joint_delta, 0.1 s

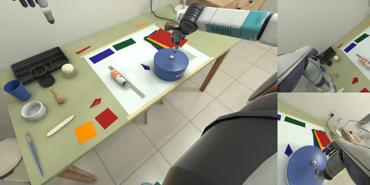R joints 6 77 -18 93 44 -55 61, 462 -580 187, 0 0 -100, 75 -66 0, 60, tips 15 10 122, 21 85 123, 4 85 123, -12 85 120, -28 86 105. L joints 96 8 -75 89 57 -98 74, 548 -96 470, 0 0 -100, -100 0 0, 93, tips 15 10 122, 21 -103 119, 4 -105 123, -13 -106 119, -28 -102 98. Torso joints 480. Camera 93 -46 639, 45 -37 -81, -63 -78 0

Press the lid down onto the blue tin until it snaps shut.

done
